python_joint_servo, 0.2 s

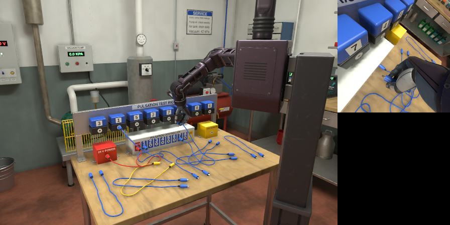R joints 91 44 -125 94 -102 71 -2, 481 -256 984, 28 25 -93, -46 -82 -36, 8, tips 13 26 105, 19 47 106, 4 46 106, -11 40 102, -23 42 92. Torso joints 835. Base. Camera -100 861 1414, 48 -83 -28, -87 -50 0
arm.servo_j([1.582, 0.769, -2.187, 1.648, -1.772, 1.233, -0.037])
arm.gripper.move(0.008)
arm.move_thumb(0.013, 0.026, 0.105)
arm.move_index(0.019, 0.047, 0.106)
arm.move_middle(0.004, 0.046, 0.106)
arm.move_ring(-0.011, 0.040, 0.102)
arm.move_little(-0.023, 0.042, 0.092)
torso.move(0.835)
base.move(0.000, 0.000, 0.000)

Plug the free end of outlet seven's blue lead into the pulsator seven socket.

arm.servo_j([1.589, 0.779, -2.177, 1.628, -1.750, 1.233, -0.059])
arm.gripper.move(0.000)
arm.move_thumb(0.014, 0.047, 0.097)
arm.move_index(0.017, 0.035, 0.101)
arm.move_middle(0.004, 0.040, 0.103)
arm.move_ring(-0.011, 0.039, 0.102)
arm.move_little(-0.023, 0.041, 0.091)
torso.move(0.831)
